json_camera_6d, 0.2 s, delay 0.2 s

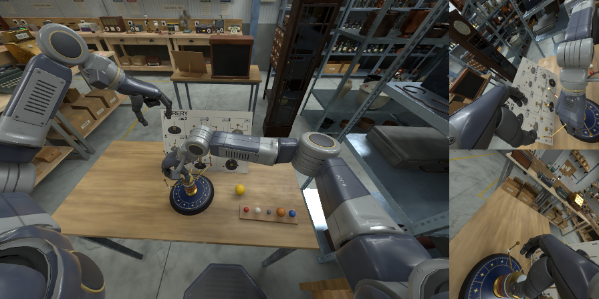R -180 104 577, 0 69 72, -95 -23 22, 58, tips 18 4 125, 24 77 125, 6 78 125, -10 40 66, -21 39 59. L -221 -102 486, -1 69 73, -80 44 -42, 58, tips 15 -10 125, 24 -83 125, 6 -84 126, -10 -40 66, -21 -39 60. Base. Camera 1484, 0 -69 -72
{"right": {"position": [-0.180, 0.104, 0.577], "rotation": [-0.312, 0.686, -0.658, -0.950, -0.226, 0.216], "gripper": 0.058, "thumb": [0.018, 0.004, 0.125], "index": [0.024, 0.077, 0.125], "middle": [0.006, 0.078, 0.125], "ring": [-0.010, 0.040, 0.066], "little": [-0.021, 0.039, 0.059]}, "left": {"position": [-0.221, -0.102, 0.486], "rotation": [0.606, 0.582, -0.543, -0.796, 0.436, -0.421], "gripper": 0.058, "thumb": [0.015, -0.010, 0.125], "index": [0.024, -0.083, 0.125], "middle": [0.006, -0.084, 0.126], "ring": [-0.010, -0.040, 0.066], "little": [-0.021, -0.039, 0.060]}, "base": [0.000, 0.000, 0.000]}

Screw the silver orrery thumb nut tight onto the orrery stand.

{"right": {"position": [-0.183, 0.103, 0.578], "rotation": [-0.312, 0.685, -0.658, -0.950, -0.228, 0.214], "gripper": 0.036, "thumb": [0.016, 0.018, 0.124], "index": [0.024, 0.078, 0.125], "middle": [0.006, 0.078, 0.125], "ring": [-0.010, 0.040, 0.066], "little": [-0.022, 0.039, 0.059]}, "left": {"position": [-0.221, -0.103, 0.487], "rotation": [0.605, 0.581, -0.544, -0.796, 0.436, -0.420], "gripper": 0.059, "thumb": [0.015, -0.010, 0.124], "index": [0.024, -0.083, 0.125], "middle": [0.006, -0.084, 0.126], "ring": [-0.010, -0.040, 0.066], "little": [-0.021, -0.039, 0.060]}, "base": [0.000, 0.000, 0.000]}
